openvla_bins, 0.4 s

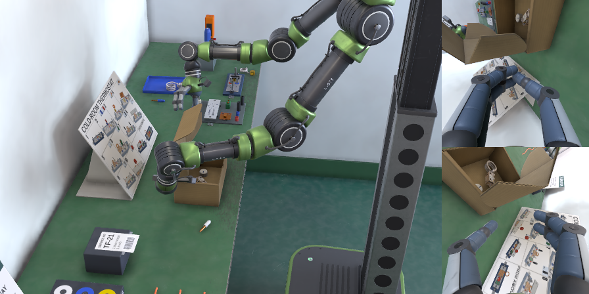R -130 -126 2181, -22 87 -44, -51 -49 -71, 60, tips 0 -39 145, 12 38 147, -12 38 146. L -166 89 1887, -6 -6 100, -14 99 5, 0, tips 0 4 144, 12 -5 146, -12 -5 146. Base. Camera 2068, 0 -84 -54

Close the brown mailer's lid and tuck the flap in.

127 142 107 125 145 120 122 128 128 128 128 128 128 128 128 128 144 117 147 127 127 125 1 128 128 128 128 128 128 128 128 128 128 128 128
